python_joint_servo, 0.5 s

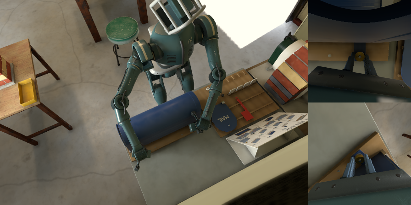R joints 84 49 -119 54 -71 78 30, 470 -461 792, -30 1 -96, -46 -88 14, 27. L joints 72 -14 -95 34 93 -86 -146, 473 -71 792, -29 0 -96, 22 97 -7, 26. Torso joints 391. Base. Camera 825 -420 2023, -47 13 -87, 42 90 -9
right.servo_j([1.462, 0.848, -2.077, 0.935, -1.242, 1.360, 0.519])
right.gripper.move(0.027)
left.servo_j([1.251, -0.241, -1.651, 0.586, 1.619, -1.509, -2.544])
left.gripper.move(0.026)
torso.move(0.391)
base.move(0.000, 0.000, 0.000)

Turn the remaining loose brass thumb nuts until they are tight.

right.servo_j([1.463, 0.857, -2.061, 0.950, -1.262, 1.366, 0.449])
right.gripper.move(0.042)
left.servo_j([1.260, -0.247, -1.662, 0.577, 1.637, -1.518, -2.469])
left.gripper.move(0.042)
torso.move(0.388)
